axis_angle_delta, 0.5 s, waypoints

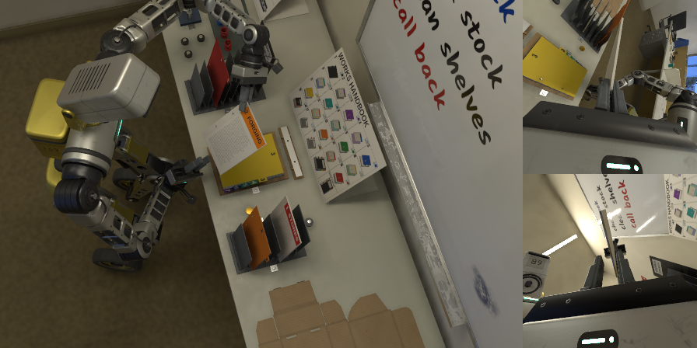R 325 31 146, 59 29 76, 59 48 -64, 24. L 432 147 331, -1 -79 -61, -60 -48 64, 4. Base. Camera 501 -643 1916, 1 35 -94, 99 15 6

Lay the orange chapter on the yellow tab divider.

right position: 1.7 0.8 2.1; rotation: -0.55 0.68 -0.48 0.2; gripper: 1.4
left position: 0.0 0.0 0.0; rotation: -0.87 -0.38 -0.31 0.2; gripper: 0.0
